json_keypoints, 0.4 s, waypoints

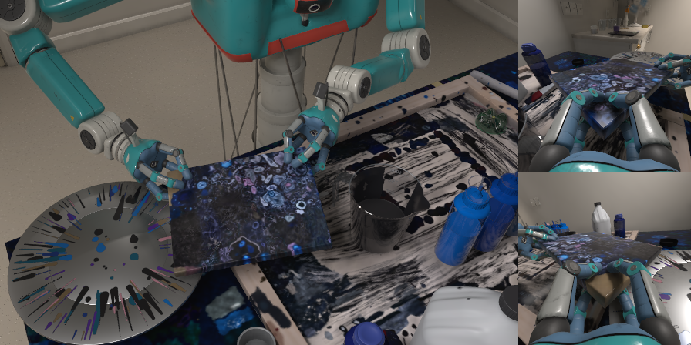R 385 -430 120, 91 42 -3, 23 -55 -80, 20, tips 0 -14 121, 14 0 122, 0 20 122, -19 0 121. L 453 -245 144, 46 -86 -20, -57 -46 68, 20, tips 0 10 121, 10 0 122, 0 -24 122, -23 0 121. Camera 994 -601 799, -61 32 -73, 47 88 0
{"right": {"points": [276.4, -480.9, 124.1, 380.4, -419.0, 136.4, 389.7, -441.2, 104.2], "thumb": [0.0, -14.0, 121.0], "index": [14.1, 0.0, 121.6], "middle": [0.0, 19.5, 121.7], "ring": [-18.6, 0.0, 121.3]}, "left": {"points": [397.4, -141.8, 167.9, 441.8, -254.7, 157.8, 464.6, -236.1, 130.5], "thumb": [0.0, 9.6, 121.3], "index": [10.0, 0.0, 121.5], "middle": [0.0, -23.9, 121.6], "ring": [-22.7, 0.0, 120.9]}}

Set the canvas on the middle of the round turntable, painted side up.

{"right": {"points": [277.4, -482.7, 127.9, 382.9, -424.3, 128.2, 387.1, -436.8, 108.1], "thumb": [0.0, 7.9, 105.1], "index": [-16.6, 0.0, 96.7], "middle": [0.0, -14.8, 97.7], "ring": [13.1, 0.0, 98.6]}, "left": {"points": [398.6, -141.9, 171.8, 446.7, -250.2, 149.7, 459.1, -238.5, 132.5], "thumb": [1.0, -12.4, 105.3], "index": [-18.0, -2.0, 98.5], "middle": [3.0, 12.1, 96.6], "ring": [5.1, -2.0, 104.0]}}
